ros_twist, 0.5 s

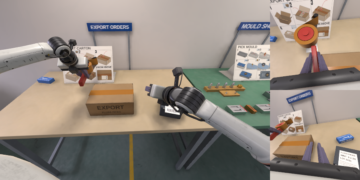R 576 147 1036, 62 61 -48, 50 -79 -36, 21. L 542 557 1031, 48 28 -83, 52 -86 1, 22. Base. Head 25 38. Camera 149 36 1371, 72 33 -61, 42 -91 0

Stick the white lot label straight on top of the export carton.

right_twist: {linear: {x: -0.045, y: -0.170, z: -0.073}, angular: {x: 0.95, y: 0.62, z: -0.37}}
right_gripper: {position: 0.040}
left_twist: {linear: {x: -0.095, y: 0.107, z: -0.068}, angular: {x: -0.04, y: 0.01, z: 1.18}}
left_gripper: {position: 0.000}
cmd_vel: {linear: {x: 0.000, y: 0.000}, angular: {z: 0.000}}
head: {pan: 0.00, tilt: 0.00}
